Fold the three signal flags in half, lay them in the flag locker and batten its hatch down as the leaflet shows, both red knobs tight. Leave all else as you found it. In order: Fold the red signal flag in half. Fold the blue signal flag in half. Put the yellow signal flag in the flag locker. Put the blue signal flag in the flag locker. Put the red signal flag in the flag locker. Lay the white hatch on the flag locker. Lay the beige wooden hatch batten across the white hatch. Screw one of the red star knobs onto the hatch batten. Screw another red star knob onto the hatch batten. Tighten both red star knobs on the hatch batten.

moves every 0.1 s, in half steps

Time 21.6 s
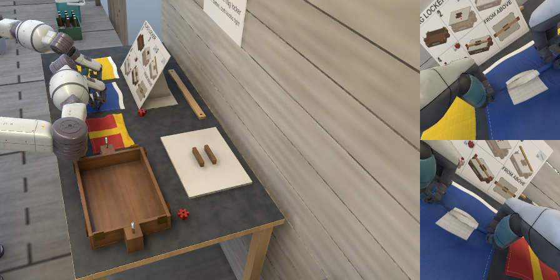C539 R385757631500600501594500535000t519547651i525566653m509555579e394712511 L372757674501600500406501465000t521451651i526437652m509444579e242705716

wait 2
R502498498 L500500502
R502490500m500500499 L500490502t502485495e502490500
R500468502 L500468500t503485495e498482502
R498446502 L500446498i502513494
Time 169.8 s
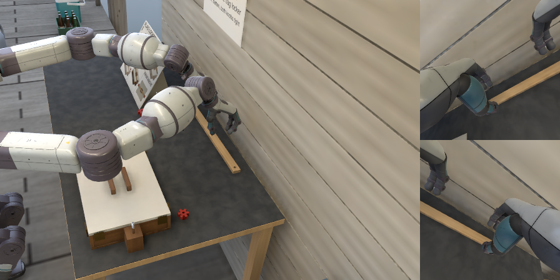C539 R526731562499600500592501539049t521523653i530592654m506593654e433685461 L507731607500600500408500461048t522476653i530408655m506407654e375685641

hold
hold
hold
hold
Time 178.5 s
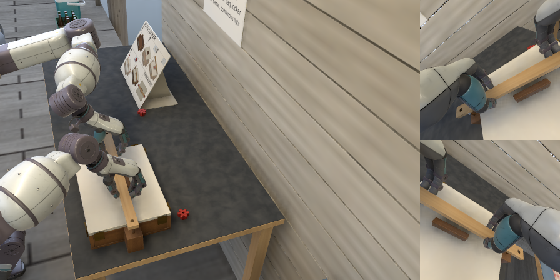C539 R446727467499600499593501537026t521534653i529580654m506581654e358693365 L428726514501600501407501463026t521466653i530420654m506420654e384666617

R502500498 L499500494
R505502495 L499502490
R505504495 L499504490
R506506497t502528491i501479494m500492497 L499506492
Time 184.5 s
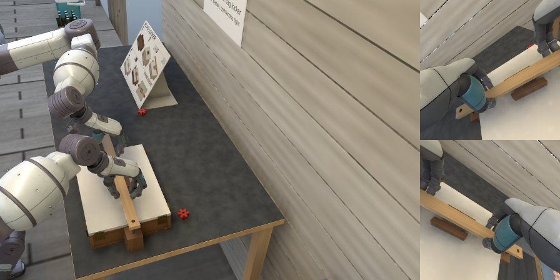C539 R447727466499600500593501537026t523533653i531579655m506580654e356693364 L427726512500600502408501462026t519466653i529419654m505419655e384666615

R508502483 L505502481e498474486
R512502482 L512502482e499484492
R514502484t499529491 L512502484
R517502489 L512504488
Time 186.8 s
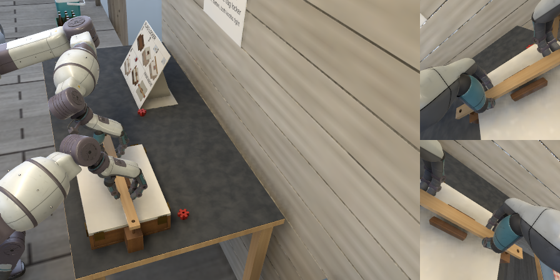C539 R447727466499600499593501537026t525533653i531579655m506580654e357693364 L427727512501600502407501462026t517465653i529419654m505419655e384663614

R503514493 L503510492
R503518493 L501512490
R503520493 L502516490
R503520493 L503514492e502502498
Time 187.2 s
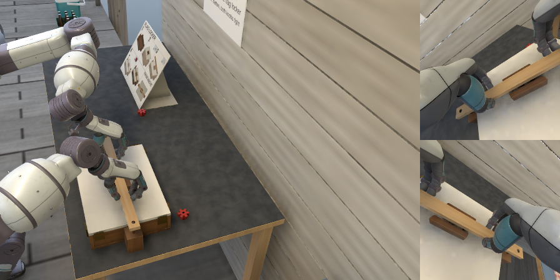C539 R447729466499600499593501537026t525533653i531579655m506580654e357693364 L427729512501600502407501462026t517465653i529419654m505419655e384665614

R503520493 L503514492e502502498
R503520493 L503514492e502502498
R503520493 L503516492
R503516493 L503516492
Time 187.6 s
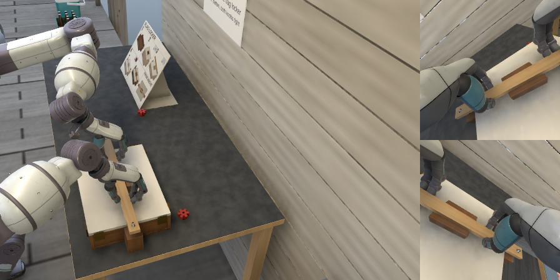C539 R447732466499600499593501537026t525533653i531579655m506580654e356693364 L427731512501600502407501462026t517465653i529419654m505419655e384665614

R502502498500500500500 L502500498500500500500
R503496495 L501498496
L503500493
hold
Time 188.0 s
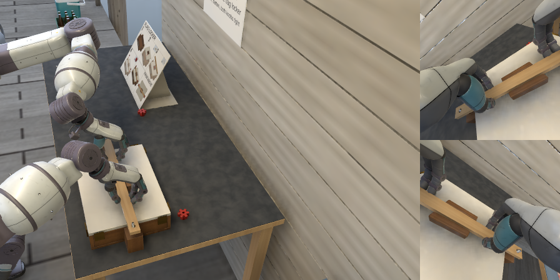C539 R447733466499600499593501537026t525533653i531579655m506580654e356693364 L427731512501600502407501462026t517465653i529419654m505419655e384665614

hold
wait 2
R503504495 L503504492498502500500
R503508495 L503510492
R503512495 L503514492
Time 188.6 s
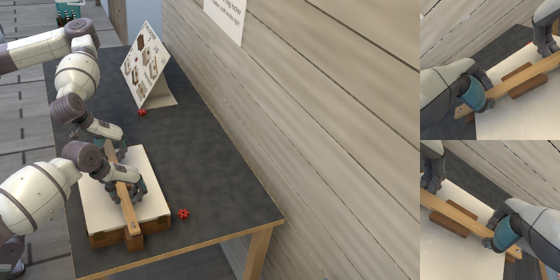C539 R447734466499600499593501537026t525533653i531579655m506580654e356693364 L427732512501600501407501463026t517465653i529419654m505419655e384666615

R503514495 L503516492
R503512495 L503518492
R503500495 L501500496500500500500
hold
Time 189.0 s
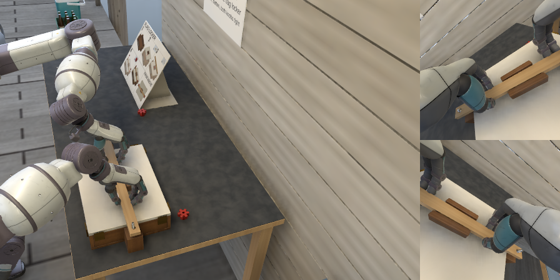C539 R447734466499600499593501537026t525533653i531579655m506580654e356693364 L427733512501600502407501462026t517465653i529419654m505419655e385666615

L503494493
hold
hold
hold
R503492493 L503486492
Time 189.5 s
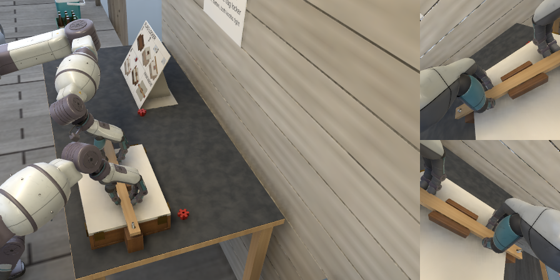C539 R447734466499600499593501537026t525533653i531579655m506580654e356693364 L427733512501600502407501462026t517465653i529419654m505419655e385666615

R503480493 L501476492
R503474493 L501470492
R503476495 L501468492
R503474495 L501472492
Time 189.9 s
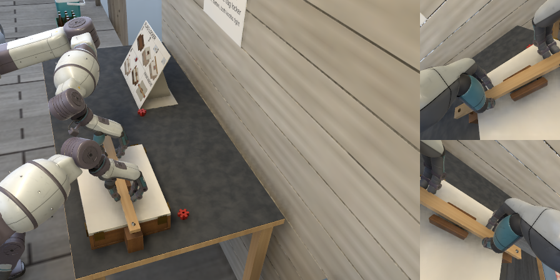C539 R447730466499600499593501537026t525533653i531579655m506580654e357693364 L427728512501600502407501462026t517465653i529419654m505419655e384664615

R503472495 L501480494
R503478495 L501488494
hold
hold
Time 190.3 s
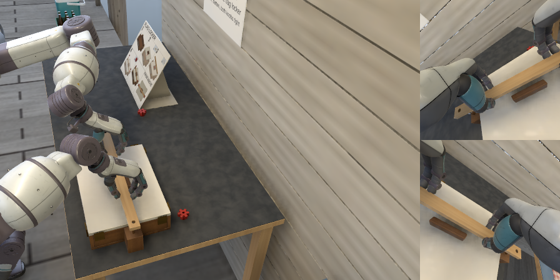C539 R447727466499600499593501537026t525533653i531579655m506580654e357692364 L427724512501600502407501462026t517465653i529419654m505419655e384663614

hold
L501504492
R505496491 L502506490
R506498489 L502508486
R510500484 L501508482498502500500
R510502484t500530490i499481494 L503508481e503500492
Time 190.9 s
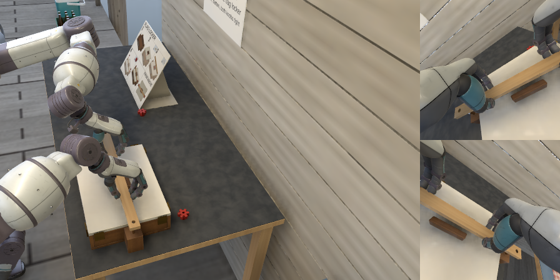C539 R447727466499600499593501537026t525533653i531579655m506580654e357692364 L427725512501600502408501462026t516465653i529419654m505419655e384663614

R501502496500500500500 L501500496500500500500
hold
hold
hold
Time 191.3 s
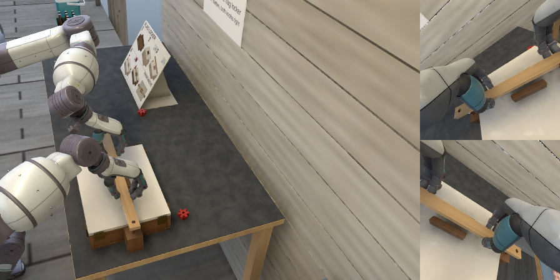C539 R447727466499600499593501538026t526533653i531579655m506580654e357693364 L427725512501600502408502462026t516465653i529419654m505419655e384662614

hold
hold
R506500489 L502506488
R510500486500502500500 L504510483500502500500
R512500486 L506508483
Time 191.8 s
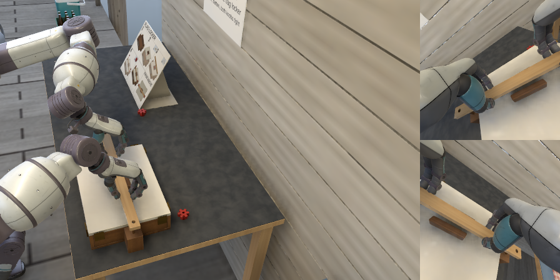C539 R448727466499600499593501538026t526533653i531579655m506580654e357693364 L427726512501600502408502462026t516465653i529419654m505419655e384663613

R514500488 L508506485
R513498490 L504504487
R509498493 L500504488
R505498493t497530490m500493497 L498504488
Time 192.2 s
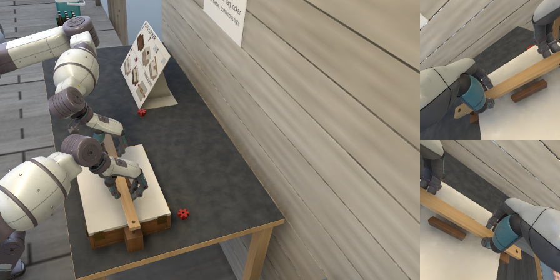C539 R448727466499600499593501537026t526533653i531579655m506579654e357692365 L428726512501600502408502462026t515465652i529419654m505418655e384663614

R503500492 L496504486
R502500488 L496504484
R502498486 L497504482
R506498483 L501504480
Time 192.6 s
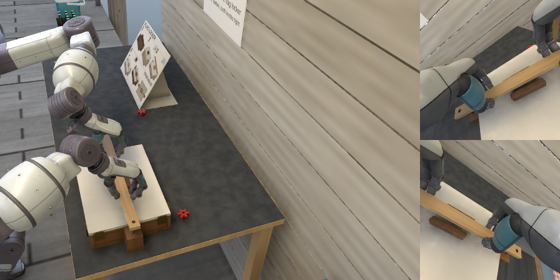C539 R447727465499600499593501537026t526533653i531579655m506580654e356693364 L427726511501600502408502462026t516465653i529419654m505419655e384663613

R509500480 L505504479
R513500482 L509504480
R516500484t499529490i498480492 L513504482
R516500487 L512504486
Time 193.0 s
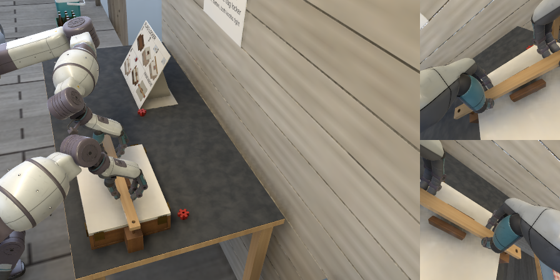C539 R448727465499600499593501538026t527533653i531579655m506580653e356692364 L428726511501600502408502462026t513465652i529419654m505418655e384663612

R517500491 L511504490
R511500494 L505504493
R505500495 L497506494
R499500494 L493504491
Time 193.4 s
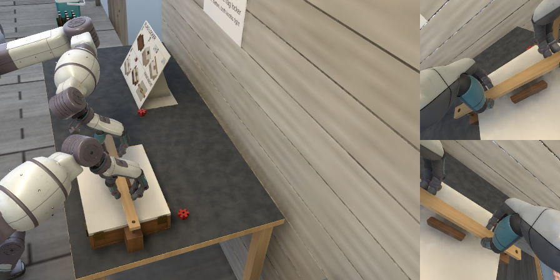C539 R448727465499600499593501537026t528531653i530577654m506578653e357692364 L429726511501600502407502462026t513465652i529419654m505418655e384664614

R497500492 L490504489
R496500488 L492502485
R498500484 L495502482
R503500481 L501502482
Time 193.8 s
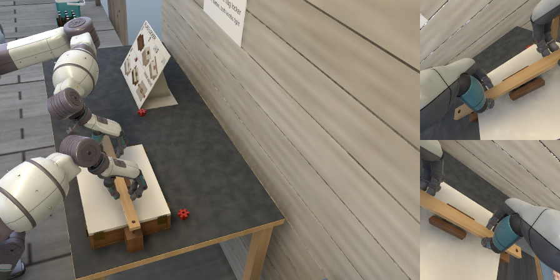C539 R447727465499600499593501537026t527533653i530579654m506580653e356692364 L427726511501600502407502462026t514465652i529419654m505419655e384664613

R507500481 L507502481
R510500486 L508504487
R511502490 L509504491
R509502493 L507506491
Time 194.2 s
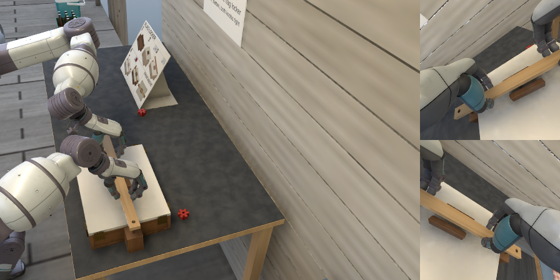C539 R448727465499600499593501538026t527533653i530579654m506580653e356692364 L427726511501600502408502462026t514465652i529419654m505419655e385664613

R509502491 L504504489
hold
hold
R508494489 L504496487
R508490489 L504490487
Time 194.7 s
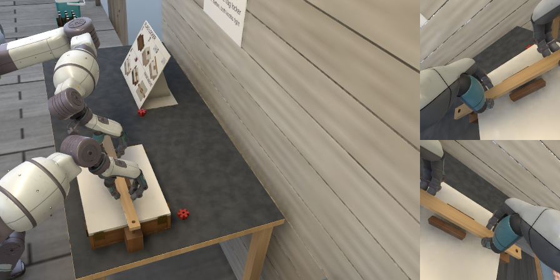C539 R448727465499600499593501537026t527532653i530578654m506579653e357692364 L427726511501600502408502462026t514465652i529419654m505418655e384664613

R506490489
R506492489
hold
hold
R502498498 L495508495
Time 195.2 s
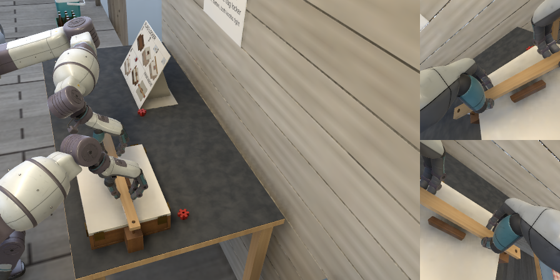C539 R448727465499600499593501537026t527533653i530579654m506579653e357692364 L428725511501600502407502462026t514465652i529419654m505419655e384663613

R497500505 L488512502
R499500504t499529491i500480493 L490510501
R500498502
hold
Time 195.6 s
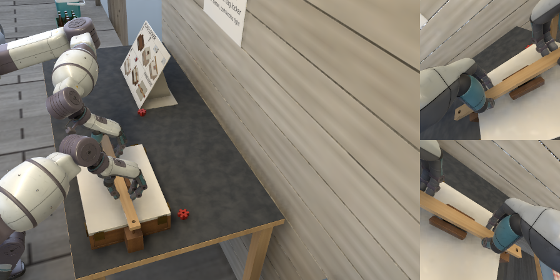C539 R447727465499600499593501537026t526532653i530578654m506580653e357692364 L426726511501600502407501463026t516465653i529419654m505419655e384664614

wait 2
Rt501530490i499480493
L500500502
L501500504
hold
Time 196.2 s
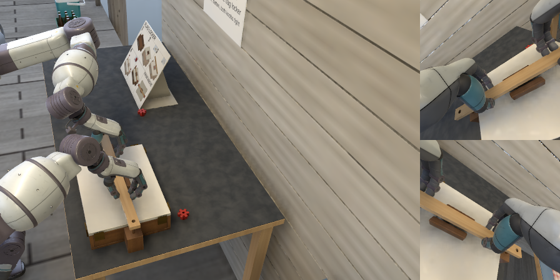C539 R447727466499600499593501537026t526532653i530578654m506580653e357692364 L426726511501600502407501463026t516465653i530419654m505419655e384664615

hold
hold
R500500502 L500502502
R500502502t502530491 L500506502
R500504502 L500508502
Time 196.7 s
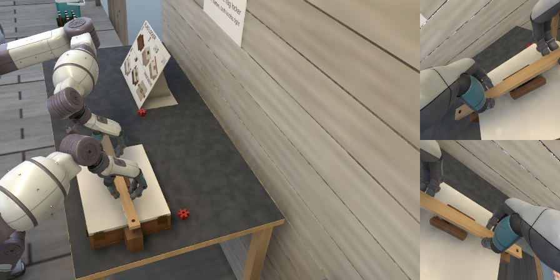C539 R447727466499600499593501537026t526532653i530578654m506579653e357692365 L426727512501600502407501463026t516465653i530419654m505419655e384665615

R500504500 L500508500
R500506500 L500510500t506470490m501512495e500496498
R500508500 L500512500
R500508500 L500516500
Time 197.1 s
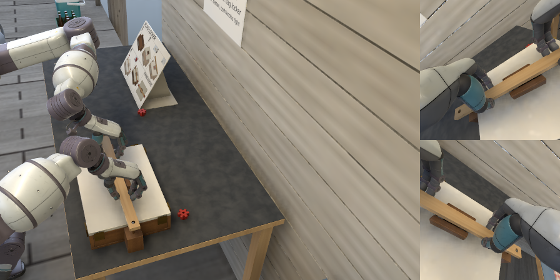C539 R447729466499600499593501537026t527532653i530578654m506580653e357692364 L426728512501600502407502463026t515465653i530419654m506419655e384664615

R500496502 L500498500
R502492502
hold
hold
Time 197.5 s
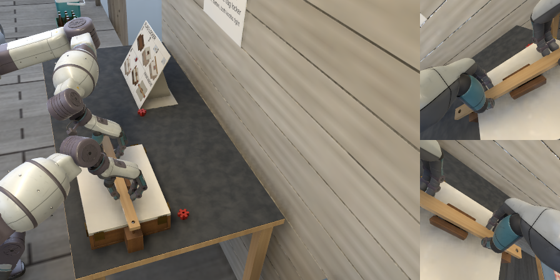C539 R447729466499600499593501537026t527532653i530578654m506580653e357692364 L426728512501600502407501463026t515465653i530419654m506419655e384665615

L500500500
hold
L500498502
R500494502500502500500 L505496503500502500500
Rt503530490 L507496503
R500496500 L504498501500502500500
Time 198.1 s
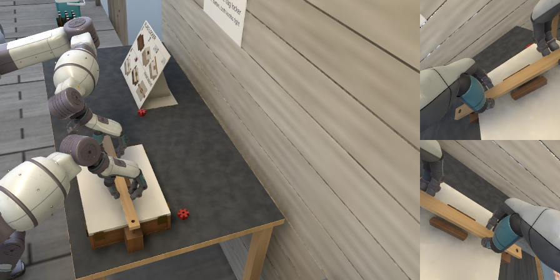C539 R447728466499600499593501536026t527532653i530578654m506580653e357692365 L427727512501600502407501463026t515465653i530419654m506419655e384664616

L500500500
R500498500 Lt505471490
hold
R500500500502502502500
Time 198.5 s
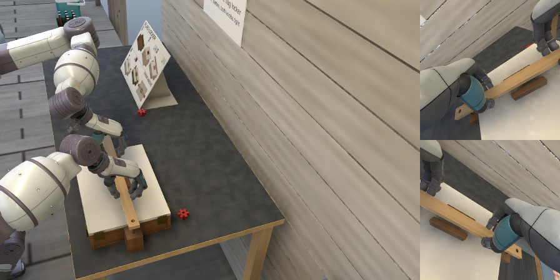C539 R447728466499600499593501536026t527532653i530578654m506580653e357692365 L427727512501600502407501464026t515465652i530419654m506419655e384665616

R500500500
hold
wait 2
L500500498
L499500496
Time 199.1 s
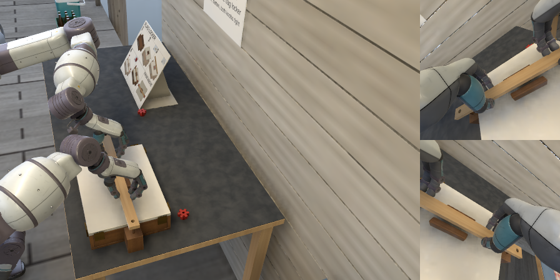C539 R447728466499600500593501536026t527532653i530578654m506580653e357692365 L427727512501600502407501464026t515465652i530419654m506419655e384665616

hold
hold
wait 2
R500500502 L500504498
R500502502 L500508498
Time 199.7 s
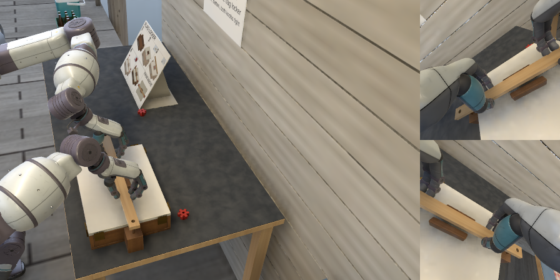C539 R447728466499600500593501536026t527532653i530578654m506580653e357692365 L427728512501600502407501464026t515465652i529419654m506419655e384665616

R500504502 L500510500
R500506502 L500512498
R498508502t504530490 L500512498
R498510500 L498512498
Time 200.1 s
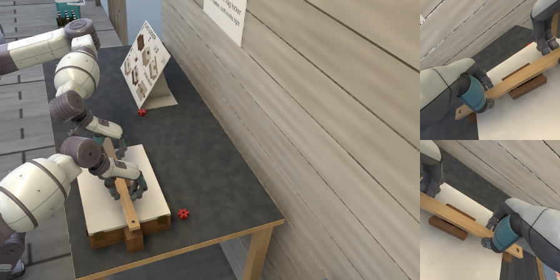C539 R447729466499600500593501536026t527532653i530578654m506580653e357692364 L427730512501600502407501463026t515465652i529419654m506419655e384666615

R498510502 L498512498
R500510502 L500512498
R500510502 L500514498
R500510502 L500514498
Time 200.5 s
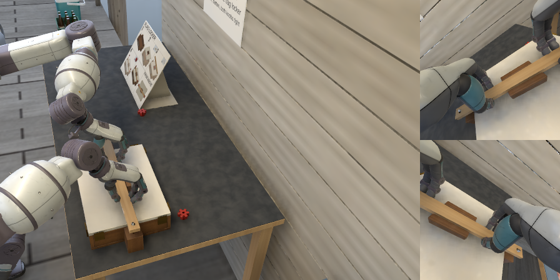C539 R447732466499600500593501536026t527532653i530578654m506579653e357692364 L427733512501600502407501463026t515465652i529419654m506419655e385668616

R498510502 L500512498
R498510502 L498512498
R500512502 L498514498
R500512502 L500514498
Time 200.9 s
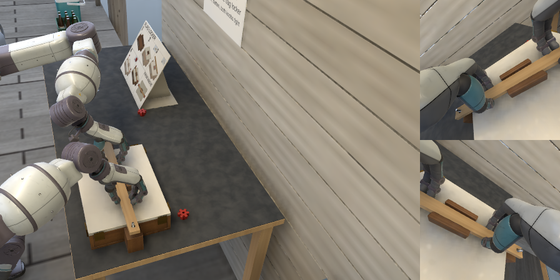C539 R447734466499600500593501536026t527532653i530578654m506579653e356692364 L427735512501600502407502463026t515465652i529419654m506418655e385669616

R500512500 L500514498
R500510500 L500512498e501498494
R500500500500500500500 L500500500500500500500e500500500
hold
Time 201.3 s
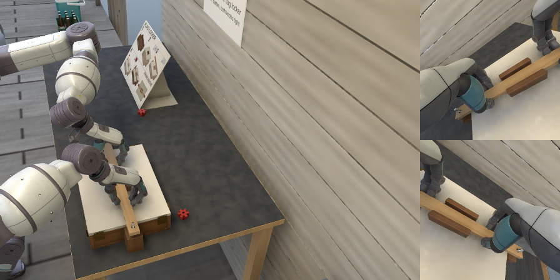C539 R447735466499600500593501536026t527532653i530578654m506579653e356692364 L427736512501600502407502463026t515465652i529419654m506418655e385670615

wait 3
L500500498
Rt504528492i499480493 Lt504472491i500516495m500511496
R500500502t502514497i499490497m500497499 Lt502486497i500508498m500506498
Rt500500499i501500500m500500501 Lt501500500i499500500m501500500
Rt500500499i500501500m500501500 Lt500501500i500499500m500499500
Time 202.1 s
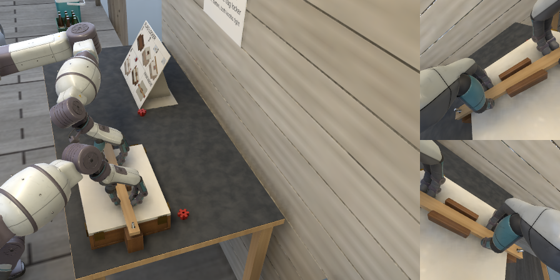C539 R447735466499600499593501536028t527531654i530579655m506580653e356692364 L427736512501600502407502463028t515466653i529418654m506418655e385670615

Rt501500500m500501500
Rt501501500i500501500m500501499 Lt500500499i500499500m500499500
Rt501500500i500502500m500502500 Lt500501500i500499500m500499500
Rt500496500i500506500m500505500 Lt501505500i500495500m500494500
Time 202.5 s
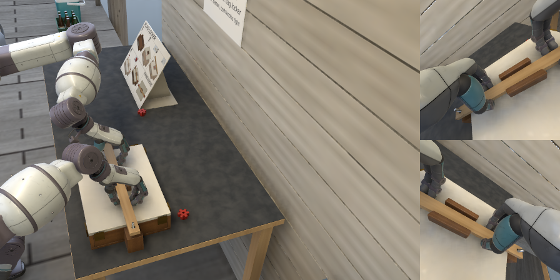C539 R447735466499600500593501536031t527529653i530581655m506581653e356692364 L427736512501600502407502463031t514468652i529416654m506416656e385670615

Rt497493500i500511500m500509501 Lt504509501i500490500m500490499
Rt495493500i500511500m500510501 Lt505509500i500490500m500487498
Rt495496500 Lt506507501i500495500m500493499
Lt505505500m500499500
